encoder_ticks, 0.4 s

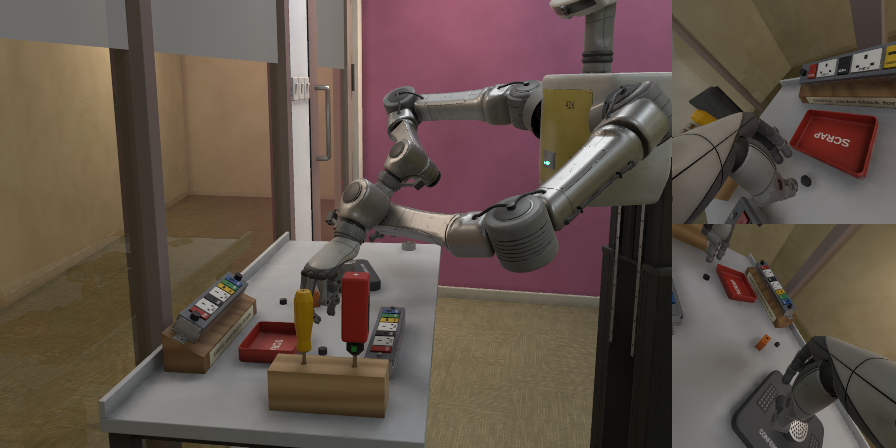R joints 70 67 -99 137 23 -71 92, 537 -200 932, 2 -13 -99, 98 19 0, 8, tips 17 33 122, 19 68 124, 7 47 80, -11 43 71. L joints 53 35 -64 96 26 -97 102, 703 166 886, 0 0 -100, -80 -61 0, 30, tips 15 -28 134, 26 -74 135, 6 -74 135, -11 -43 71. Torso joints 756. Base. Camera 879 1396 1325, -16 -96 -21, -99 17 -2
2848,2806,923,3604,2315,1239,3092,8,17,33,122,19,68,124,7,47,80,-11,43,71,2654,2446,1322,3139,2347,948,3208,30,15,-28,134,26,-74,135,6,-74,135,-11,-43,71,756,0,0,2048

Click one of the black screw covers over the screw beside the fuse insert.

2848,2806,923,3604,2315,1239,3092,8,17,33,122,18,68,123,7,47,80,-11,43,71,2626,2430,1304,3096,2314,994,3212,30,15,-27,134,26,-73,135,6,-74,135,-11,-43,71,756,0,0,2048
